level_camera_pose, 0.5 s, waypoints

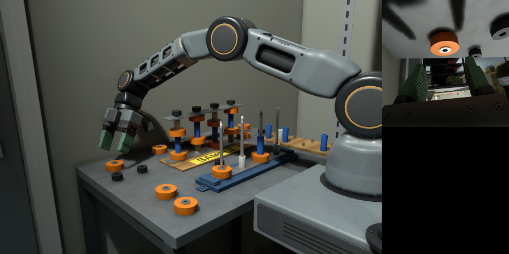R -221 258 826, -27 84 -46, 86 0 -50, 60. Base. Camera 1182, -1 25 97, 100 3 0
R445565456473584454586500450060 B500500500

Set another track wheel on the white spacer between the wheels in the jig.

R445575455473584454586500450060
